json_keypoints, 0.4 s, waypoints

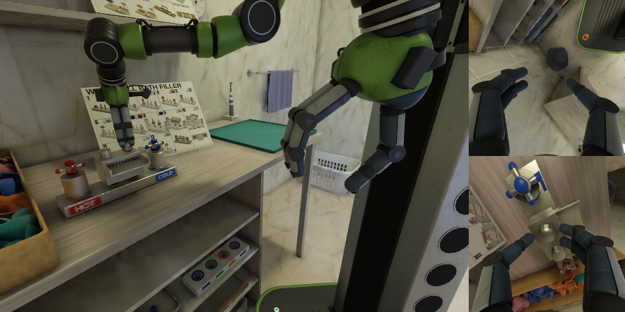R 592 -150 144, -3 6 -100, -41 91 6, 39, tips 0 -29 145, 12 27 147, -12 28 147. L 209 221 202, 38 0 -93, -93 0 -38, 60, tips 0 39 145, 12 -38 146, -12 -38 146. Base. Camera 325 449 314, -4 -93 -36, -100 5 -2
{"right": {"points": [595.7, -156.3, 264.0, 603.9, -176.7, 142.3, 579.9, -122.8, 146.1], "thumb": [0.0, -28.7, 145.3], "index": [11.5, 27.4, 146.6], "middle": [-11.5, 27.7, 146.6]}, "left": {"points": [163.9, 221.4, 313.1, 172.0, 221.0, 186.9, 245.9, 220.8, 216.8], "thumb": [0.0, 38.9, 145.2], "index": [11.5, -37.8, 146.5], "middle": [-11.5, -37.8, 146.5]}, "base": [0.0, 0.0, 0.000]}

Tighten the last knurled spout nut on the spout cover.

{"right": {"points": [599.6, -149.6, 258.1, 622.2, -154.4, 136.7, 564.3, -143.9, 139.8], "thumb": [0.0, -28.5, 145.3], "index": [11.5, 27.5, 146.5], "middle": [-11.5, 27.8, 146.6]}, "left": {"points": [164.6, 221.4, 312.9, 172.4, 221.1, 186.6, 246.9, 220.8, 216.9], "thumb": [0.0, 39.3, 145.1], "index": [11.5, -38.6, 146.5], "middle": [-11.5, -38.6, 146.5]}, "base": [0.1, 0.0, 0.000]}
